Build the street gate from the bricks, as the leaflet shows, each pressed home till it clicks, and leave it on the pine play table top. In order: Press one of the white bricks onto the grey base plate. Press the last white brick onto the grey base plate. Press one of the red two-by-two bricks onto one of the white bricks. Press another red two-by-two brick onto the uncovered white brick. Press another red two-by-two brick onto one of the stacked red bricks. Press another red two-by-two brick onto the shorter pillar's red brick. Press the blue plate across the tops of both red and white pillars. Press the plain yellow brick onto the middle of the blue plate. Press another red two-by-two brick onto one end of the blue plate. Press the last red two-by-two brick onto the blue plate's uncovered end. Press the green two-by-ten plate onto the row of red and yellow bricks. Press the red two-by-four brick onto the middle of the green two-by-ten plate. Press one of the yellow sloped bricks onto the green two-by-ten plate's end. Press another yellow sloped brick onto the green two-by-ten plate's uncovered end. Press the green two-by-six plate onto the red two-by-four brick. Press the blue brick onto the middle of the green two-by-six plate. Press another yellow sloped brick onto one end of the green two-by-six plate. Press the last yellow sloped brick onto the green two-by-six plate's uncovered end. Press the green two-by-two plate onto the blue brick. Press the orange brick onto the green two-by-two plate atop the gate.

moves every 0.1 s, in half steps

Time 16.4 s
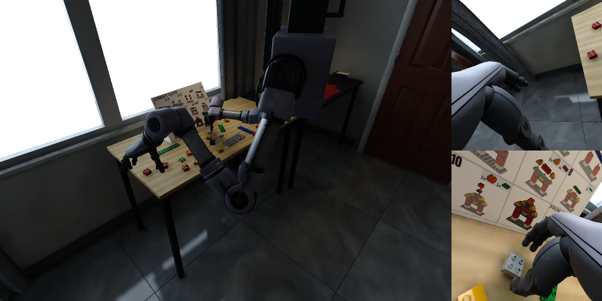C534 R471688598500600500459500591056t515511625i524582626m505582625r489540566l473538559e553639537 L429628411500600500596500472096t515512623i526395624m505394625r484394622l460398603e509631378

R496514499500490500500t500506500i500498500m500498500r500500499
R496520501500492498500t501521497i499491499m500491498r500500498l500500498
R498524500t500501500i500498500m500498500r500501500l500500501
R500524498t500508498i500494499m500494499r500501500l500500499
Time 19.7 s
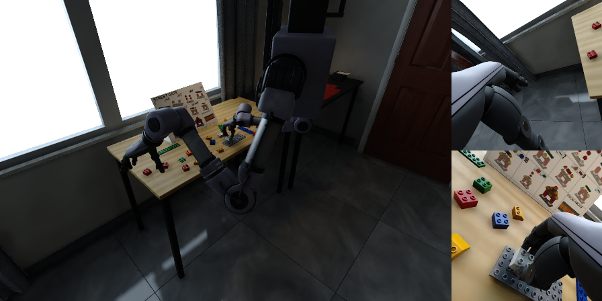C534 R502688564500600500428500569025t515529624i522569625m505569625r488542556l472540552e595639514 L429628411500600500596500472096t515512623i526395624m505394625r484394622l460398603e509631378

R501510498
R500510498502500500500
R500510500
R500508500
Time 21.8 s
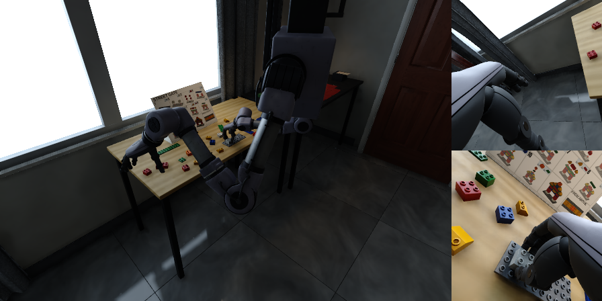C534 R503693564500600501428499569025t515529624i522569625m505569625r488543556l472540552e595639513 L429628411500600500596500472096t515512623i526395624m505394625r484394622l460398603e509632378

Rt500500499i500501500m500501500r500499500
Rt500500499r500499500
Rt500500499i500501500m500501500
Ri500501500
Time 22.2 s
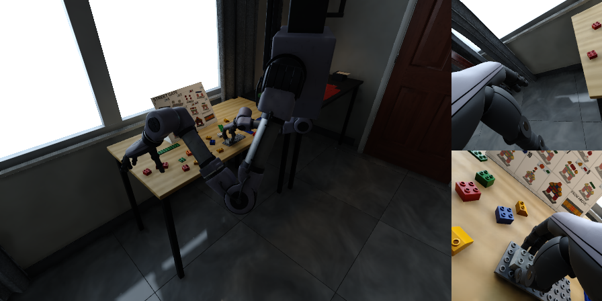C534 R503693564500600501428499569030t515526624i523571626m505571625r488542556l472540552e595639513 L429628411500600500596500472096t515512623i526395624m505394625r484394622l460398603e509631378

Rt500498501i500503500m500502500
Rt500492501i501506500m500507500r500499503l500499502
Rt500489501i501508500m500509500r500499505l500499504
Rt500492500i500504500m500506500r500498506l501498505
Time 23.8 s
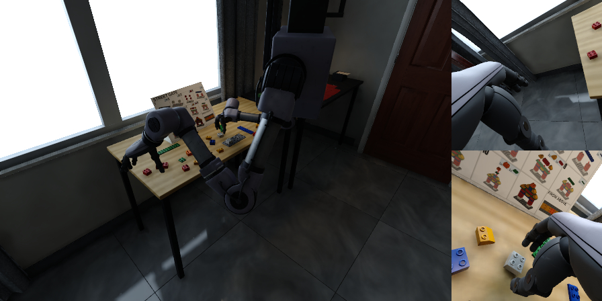C534 R489686585500600500447500585055t515512624i524582626m505582625r489540566l473537559e578641530 L429628411500600500596500472096t515512623i526395624m505394625r484394622l460398603e509631378

R488514517
R495508505
hold
hold
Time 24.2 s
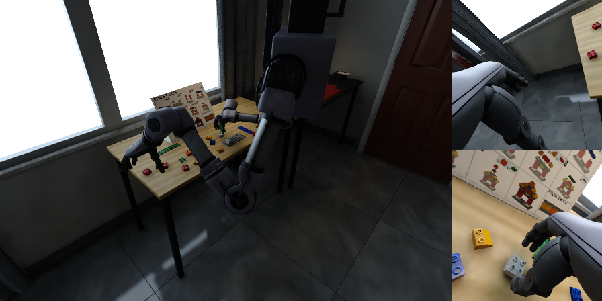C534 R488688586500600500448500586055t515512624i524582626m505582625r489540566l473537559e576641531 L429628411500600500596500472096t515512623i526395624m505394625r484394622l460398603e509631378

R502516500t500502500i500498500m500498500
R502532501500498500500t500501500i500499500m500499500
R500534500t501513499i500494499m500494499r500500499l500500499
R500526500t500501500i500499500m500499500r500501500l500500501
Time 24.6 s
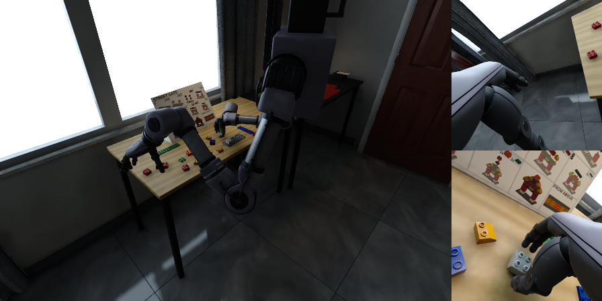C534 R489694586500600500447500585046t515518624i523578625m505579625r489540566l473537559e576641531 L429628411500600500596500472096t515512623i526395624m505394625r484394622l460398603e509631378

R500514500t500504500i500497500m500497500
R500504500t500497500i500501500r500500501l500500501
Ri500499500m500499500
Rt500501500i500498500m500499500
Rt500505500i499494500m500496500
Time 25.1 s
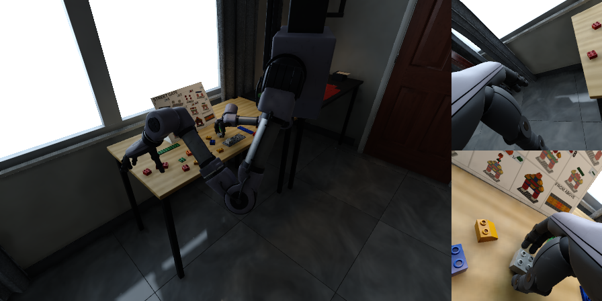C534 R489695586500600500447500585045t515517624i523577625m505577625r489540566l473537560e576641530 L429628411500600500596500472096t515512623i526395624m505394625r484394622l460398603e509631378

Rt500508500i499491500m500492500
Rt500510500i499490500m500490500
Rt500511500i499489500m500489500
Rt500510500i499489500m500489500
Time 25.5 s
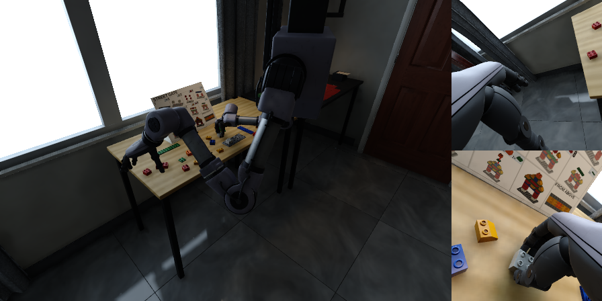C534 R488695586500600500447500585028t515524625i522567626m505568626r489540566l473537560e576641530 L429628411500600500596500472096t515512623i526395624m505394625r484394622l460398603e509631378

Rt501507498i500496498m500497498r500500499
Rt503525491i499489495m500490494r500500497l500500498
Rt505541481i499481492m500483491
Rt506544479i498478492m500480491r500500497l500500497
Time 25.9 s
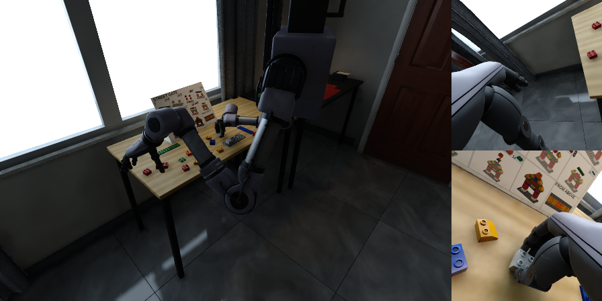C534 R489695586500600500447500585025t515527624i522567625m505567625r489540564l473537558e576641530 L429628411500600500596500472096t515512623i526395624m505394625r484394622l460398603e509631378

Ri498476491m500479491r500500497
Rm500478490r500500497l500500498
R500498500i498475491r500500497l500500498
R504486499500498500500r500500497l500500498
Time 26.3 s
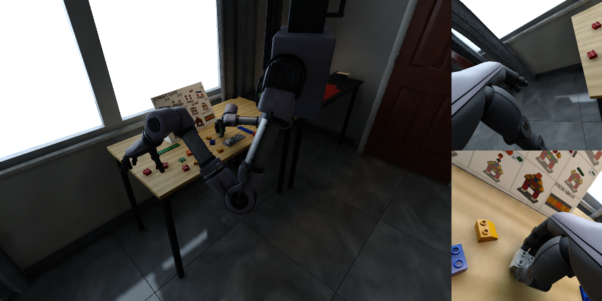C534 R489694586500600500447500585025t515527624i522567625m505567625r489540560l473538555e576641530 L429628411500600500596500472096t515512623i526395624m505394625r484394622l460398603e509631378

R514472499500496500500
R546468495500490500500t506542479r500501497l500501498
R580470488500482498500
R599478485500478498500
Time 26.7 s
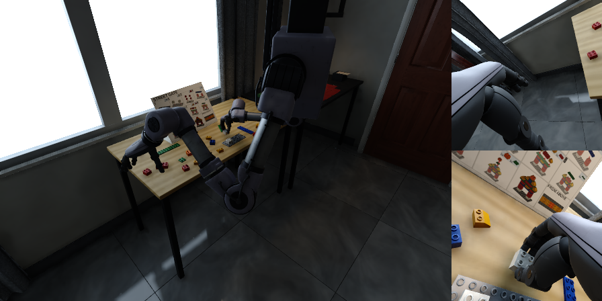C534 R501688585500600500439500580025t515527624i522567625m505567625r488541557l473538553e588639533 L429628411500600500596500472096t515512623i526395624m505394625r484394622l460398603e509631378

R596486486500478500500r500501499l500501498
R581492486500480500500
R563498488498484500500
R542506494498490500500
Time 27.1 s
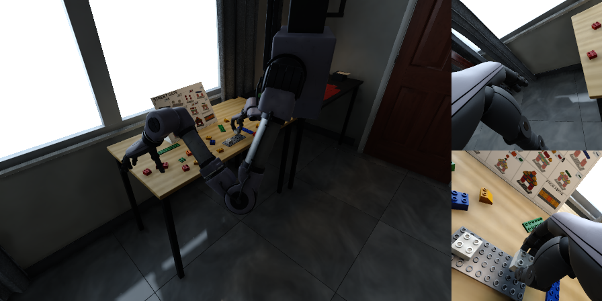C534 R517686582500600500429500571025t515527624i522567625m505567625r488542556l472539552e611628541 L429628411500600500596500472096t515512623i526395624m505394625r484394622l460398603e509631378

R524510498500494500500r500501499l500501499
R510508498
hold
R500500500498500500500
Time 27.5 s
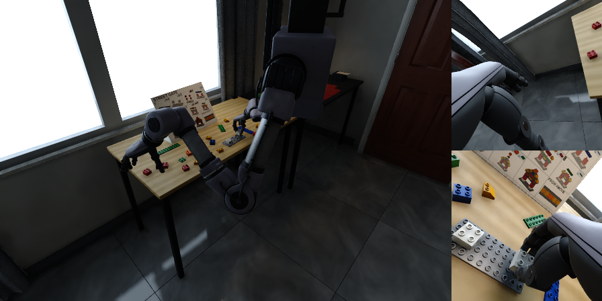C534 R519688582500600500428500569025t515527624i522567625m505567625r488543555l472540551e614626541 L429628411500600500596500472096t515512623i526395624m505394625r484394622l460398603e509631378

hold
hold
R498504499500502500500
R498508499500504500500
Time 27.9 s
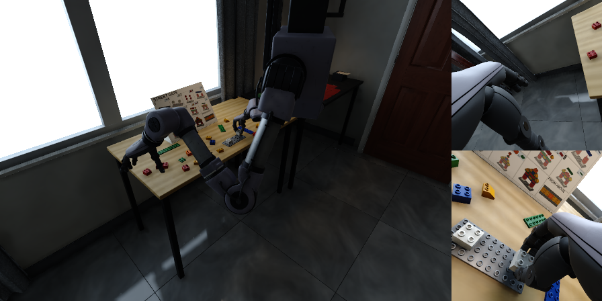C534 R519688582500600500429500570025t515527624i522567625m505567625r488543555l472540551e614626542 L429628411500600500596500472096t515512623i526395624m505394625r484394622l460398603e509631378

R500510498
R502510500
R500510500
R500508500
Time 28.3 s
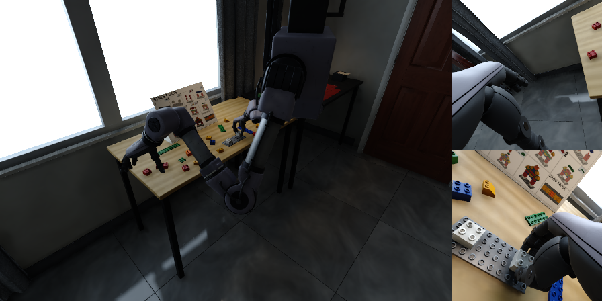C534 R519690582500600500429500571025t515527624i522567625m505567625r488543555l472540551e613627540 L429628411500600500596500472096t515512623i526395624m505394625r484394622l460398603e509631378

R500508500
R500508500
R500506500
R500504500
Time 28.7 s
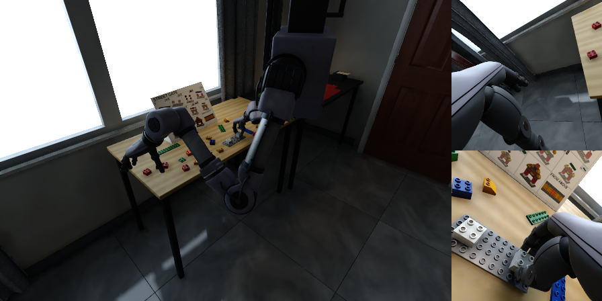C534 R519692582500600500429500571025t515527624i522567625m505567625r488543555l472540551e613628539 L429628411500600500596500472096t515512623i526395624m505394625r484394622l460398603e509631378

R500506500
R500506500
R502508500
R504512499
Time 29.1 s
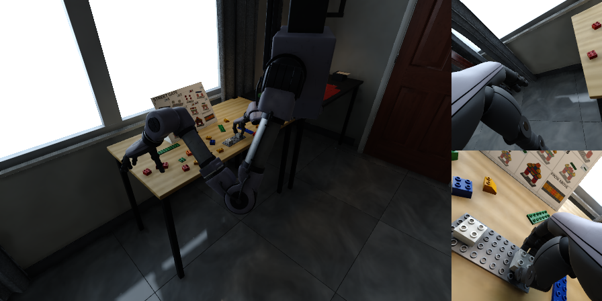C534 R519693582500600500429500571025t515527624i522567625m505567625r488543555l472540551e612628538 L429628411500600500596500472096t515512623i526395624m505394625r484394622l460398603e509631378

R506514499500500500500
R508516498
R508514498
R508516498
hold
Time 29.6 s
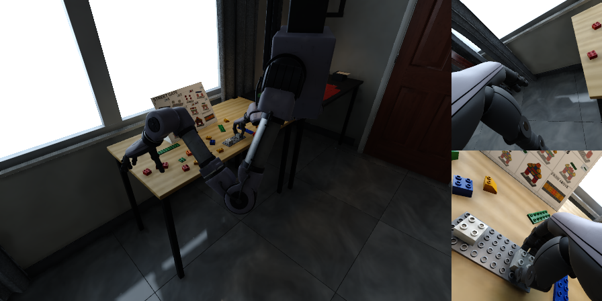C534 R519694582499600500429499570025t515527624i522567625m505567625r488543555l472540551e613628538 L429628411500600500596500472096t515512623i526395624m505394625r484394622l460398603e509631378

hold
R504506499
R500498500t504533487i498481494m500484494
R500498500t501512497i499493498m500494498
Rt500499500i500501500m500499500
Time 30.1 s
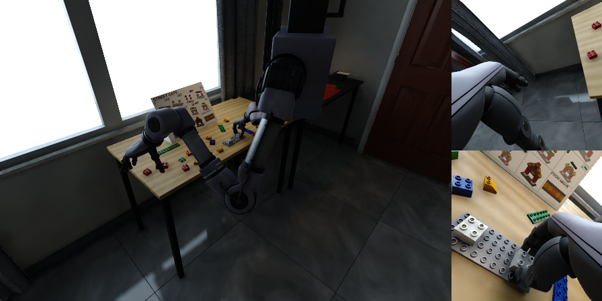C534 R519693582500600500429500571026t515526624i522567626m505567625r488543555l472540551e612628538 L429628411500600500596500472096t515512623i526395624m505394625r484394622l460398603e509632378

Rm500501500
Ri500501500
Rt500501500i500501500m500501500
Rt500498500i500503500m500503500
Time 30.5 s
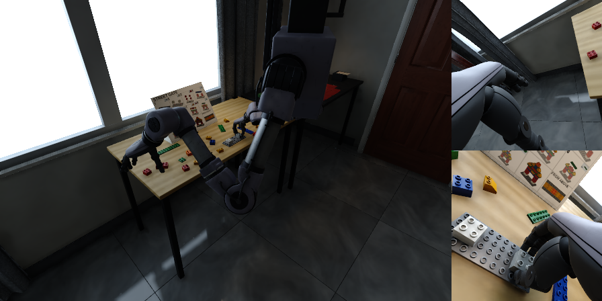C534 R519693582500600500429500571030t514524624i522569626m505569625r488543555l472540551e612628538 L429628411500600500596500472096t515512623i526395624m505394625r484394622l460398603e509631378

Rt500494500i501507500m500507500r500499503l500499502
Rt501491500i501508500m500509500r500499505l500499504
Rt501494500i500505500m500506500r500499506l500499504
Rt500498500m500502500r500499505l500499505
